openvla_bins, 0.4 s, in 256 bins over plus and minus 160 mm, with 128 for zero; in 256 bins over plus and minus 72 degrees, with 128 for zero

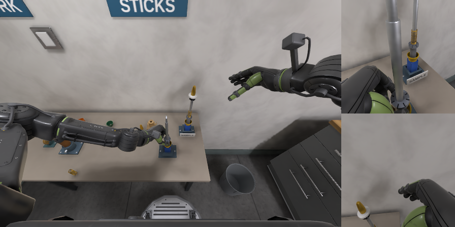R 221 -94 440, -63 31 71, 34 -71 62, 96, tips 15 -12 123, 21 106 124, 4 106 125, -13 107 122, -28 104 102. L -17 133 608, 53 62 58, -15 74 -65, 8, tips 15 -29 124, 15 -62 125, 7 -44 66, -10 -42 59, -21 -40 54. Base. Head 0 49. Camera 673, 0 -66 -75

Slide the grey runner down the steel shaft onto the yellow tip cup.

128 128 128 128 128 128 255 128 128 128 128 128 128 128 128 128 128 128 128 128 128 128 128 128 128 128 128 128 35 128 136 129 127 120 129 128 128 128 128 128 128 128 128 128 128 128 128 128 128
